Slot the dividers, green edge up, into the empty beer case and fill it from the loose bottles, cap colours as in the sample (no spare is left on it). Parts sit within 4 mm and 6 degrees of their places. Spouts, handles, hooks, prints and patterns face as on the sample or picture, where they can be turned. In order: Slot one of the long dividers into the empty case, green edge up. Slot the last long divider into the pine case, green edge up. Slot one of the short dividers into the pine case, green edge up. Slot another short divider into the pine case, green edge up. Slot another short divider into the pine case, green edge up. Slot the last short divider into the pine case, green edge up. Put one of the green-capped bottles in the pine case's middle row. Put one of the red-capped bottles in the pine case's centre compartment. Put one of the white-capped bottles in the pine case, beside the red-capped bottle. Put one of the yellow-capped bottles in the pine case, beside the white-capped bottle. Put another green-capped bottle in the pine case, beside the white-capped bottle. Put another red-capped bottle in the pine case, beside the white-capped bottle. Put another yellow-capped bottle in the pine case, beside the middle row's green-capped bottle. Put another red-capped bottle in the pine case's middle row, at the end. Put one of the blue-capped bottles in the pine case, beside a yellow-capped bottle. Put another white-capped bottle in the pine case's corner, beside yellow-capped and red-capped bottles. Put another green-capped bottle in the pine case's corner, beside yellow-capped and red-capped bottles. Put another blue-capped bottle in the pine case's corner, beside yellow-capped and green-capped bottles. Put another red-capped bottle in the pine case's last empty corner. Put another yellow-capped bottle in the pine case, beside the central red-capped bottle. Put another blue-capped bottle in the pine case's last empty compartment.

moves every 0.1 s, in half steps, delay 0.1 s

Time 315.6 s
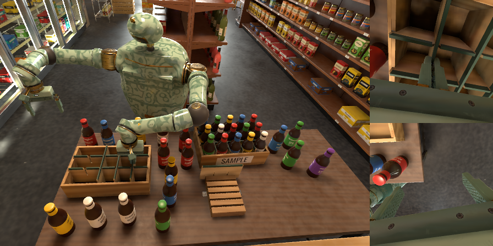C541 R344658436500600500404500474110e324617505 L447696397501600499400501494003e516624407

hold
hold
hold
hold
hold
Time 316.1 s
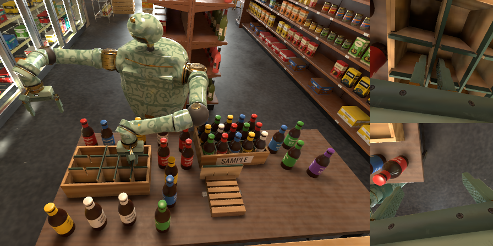C541 R344658436500600500404500474110e324617505 L447697398501600499400501494020e516624407

L500496500
R500500500e500496500 L500492500e500494503
Re502492501 L500486503e499486504
R502500501e502486504 L500480503e498478506
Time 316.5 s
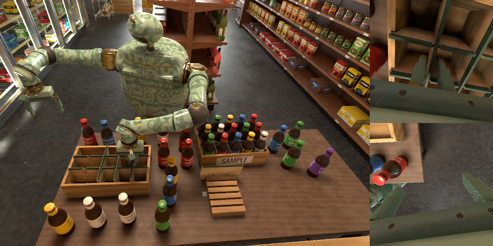C541 R344658436500600500404500474110e324617505 L447696397501600499400501494020e516624407

Re502484504 L502476501e499474507
Re502482504 L500472500e498470509
Re502478504 L499468502e498466509
Re503476505 L500464503e498464509
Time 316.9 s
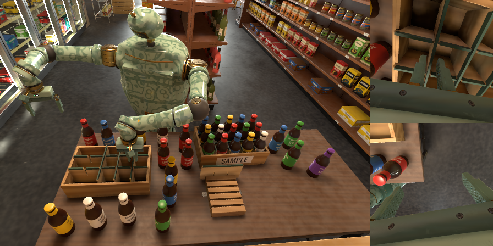C541 R344658436500600500404500474110e325613506 L447691397501600499400501494020e516618409

R499500502e503476505 L502460501e500462510
Re505474504 L500458500e499460512
Re505472504 L500458500e499458512
Re503470502 L502458501e499458512
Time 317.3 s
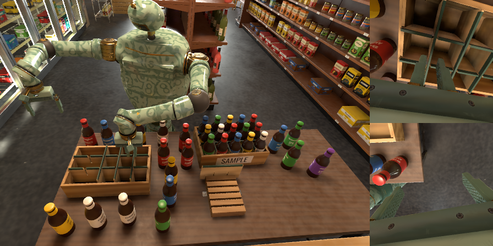C541 R344658436500600500404500474110e325608507 L447682398501600499400501494020e515609411

Re504470501 L502460501e500458510
Re504472501 L500458500e498460509
Re504474501 L500460500e498462509
Re504474501 L500462500e498462509
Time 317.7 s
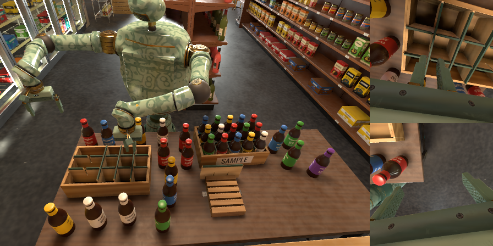C541 R344658436500600500404500474110e326600507 L447672398501600499400501494020e515598413

Re504474501 L500466503e498466509
R500498500e506474499 L500470503e498468509
Re503478500 L500474500e498472506
R500498503e503484500 L500478500e499480504
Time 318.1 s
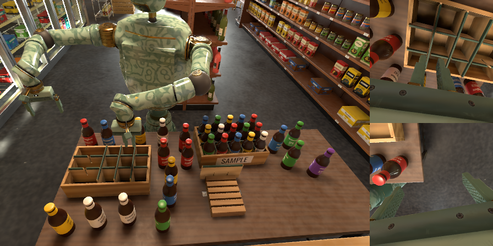C541 R344658436500600500404500473110e327595507 L447665398501600499400501494020e514593415

Re502490501 L502484501e500486503
R500494500 L500486500
L502494501
hold
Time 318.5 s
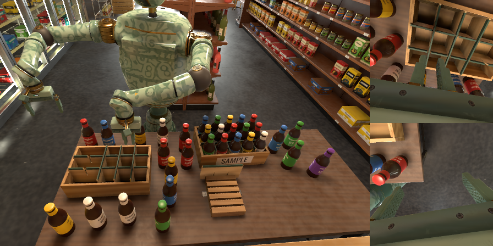C541 R344658436500600500404500473110e328593507 L447662398501600499400501494020e514589416

hold
hold
hold
B499503506
B498510519
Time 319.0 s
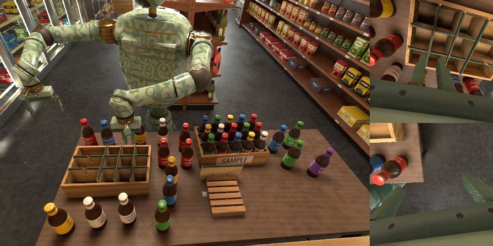C541 R344658436500600500404500473110e328593507 L447662398501600499400501494020e514589416

B496518536
R508496499 B494526551
B492531560
B491533565
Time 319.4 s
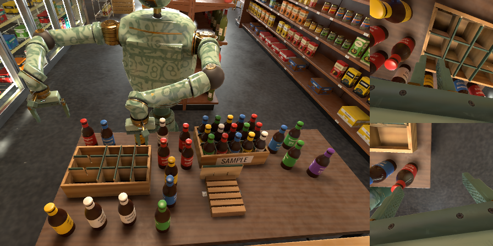C541 R360658424501600500407501464110e337593493 L466662396501600499401501484020e532589421

B491532564
B492529559
B494524548
B496517534
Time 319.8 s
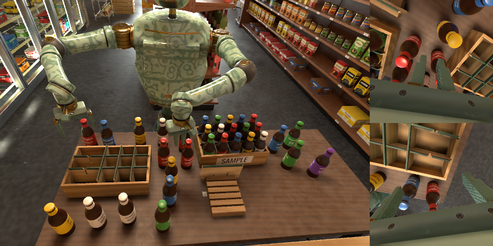C541 R398658405500600500416500445110e363593466 L508662400501600500407501464020e569589439

B498509517
B500505510
B502510519
B503519536
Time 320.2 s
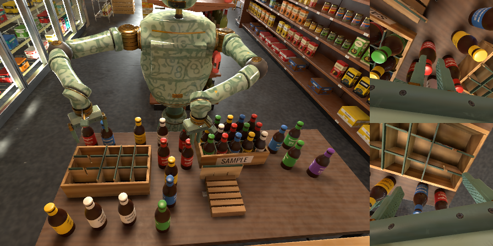C541 R409658401501600500420500440110e370593460 L519661403501600500409501458020e577589444

B503527551
B503532561
B503534565
B503533563
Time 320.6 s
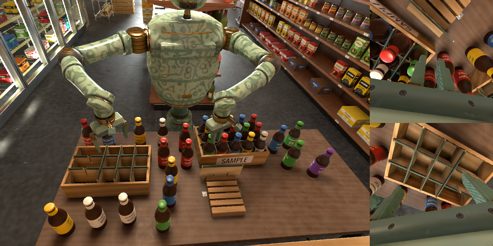C541 R437658391501600500429500430110e388593445 L546662407501600500416501446020e596589456

B503529556
B502523545
B502516529
B501507512
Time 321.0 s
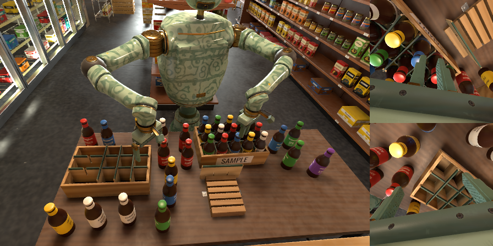C541 R473658384500600500442500419110e416593429 L578662419501600500426501433020e618589475

hold
hold
hold
hold
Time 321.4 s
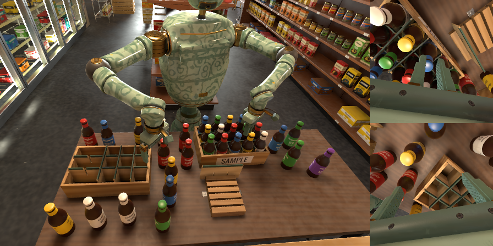C541 R477658384501600500443500418110e419593428 L581662421501600500427501431020e621589478

hold
hold
hold
hold
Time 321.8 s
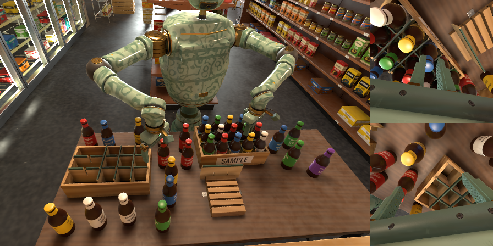C541 R477658384501600500443500418110e419593428 L581662421501600500427501431020e621589478

hold
R525508504500494500460 L519492518500506500500
R551520510500486500460 L538486535500512500500
R577530515500480500460 L559480551500516500500
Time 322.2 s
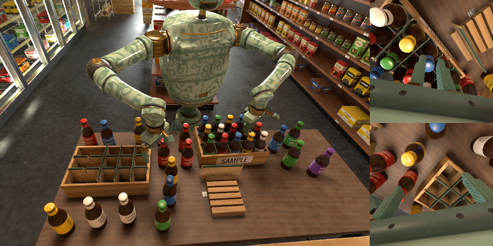C541 R481659384501600500446501416084e423594425 L584661423501600500425501433020e626588481

R593534517500476500460 L573476562500520500500
R599536517499476502461 L577472568500522500500
R598538518497476500500 L575472566502522501500
R598538518498474499500 L575472566503524500500
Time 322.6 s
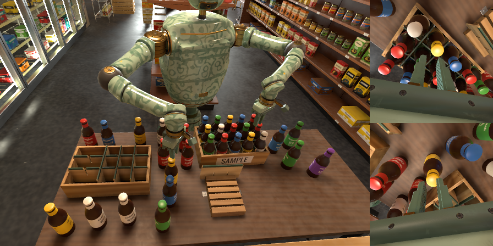C541 R498666387500600500459500409020e434598420 L597656435501600500417501444020e637586493

R596538517498474499500 L577474568501524498500
R597538515498474499500 L577474568500522500500
R599538517500474500500 L575474566500522500500
R599536517500474500500 L561478555503518500500
